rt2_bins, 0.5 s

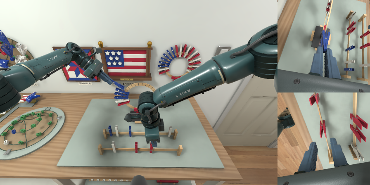R 383 -64 987, 0 -17 -99, 100 -1 0, 28. L 624 149 1129, -1 -69 -72, -100 1 0, 6. Base. Camera 116 0 1434, 80 0 -60, 0 -100 0

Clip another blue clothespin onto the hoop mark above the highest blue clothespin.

0 128 128 113 128 128 128 191 128 110 115 128 128 128 255 128 128 128
